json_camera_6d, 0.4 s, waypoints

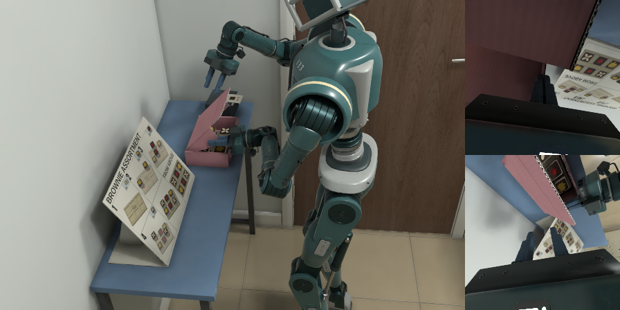R -72 -239 1896, -37 84 41, 80 50 -31, 32. L -75 -48 1944, -97 7 23, -12 65 -75, 2. Base. Camera 1273, -6 -78 -62
{"right": {"position": [-0.072, -0.239, 1.896], "rotation": [0.467, -0.214, 0.858, 0.805, 0.505, -0.313], "gripper": 0.032}, "left": {"position": [-0.075, -0.048, 1.944], "rotation": [0.203, 0.755, 0.623, -0.124, 0.651, -0.749], "gripper": 0.002}, "base": [0.000, 0.000, 0.000]}

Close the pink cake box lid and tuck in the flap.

{"right": {"position": [-0.084, -0.206, 1.881], "rotation": [0.181, -0.256, 0.950, 0.911, 0.408, -0.064], "gripper": 0.036}, "left": {"position": [-0.075, -0.048, 1.944], "rotation": [0.204, 0.755, 0.623, -0.123, 0.651, -0.749], "gripper": 0.001}, "base": [0.000, 0.000, 0.000]}
